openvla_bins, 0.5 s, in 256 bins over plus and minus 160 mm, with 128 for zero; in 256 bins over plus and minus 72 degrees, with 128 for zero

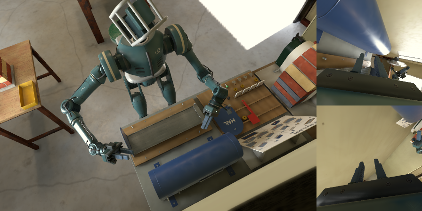R -139 233 927, 88 3 -47, 44 -39 81, 30. L 260 119 1099, -38 91 15, -57 -10 -82, 30. Base. Camera 2023, -9 -48 -87

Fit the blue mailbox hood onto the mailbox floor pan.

128 128 128 128 128 128 69 128 128 128 128 128 128 70 155 124 128
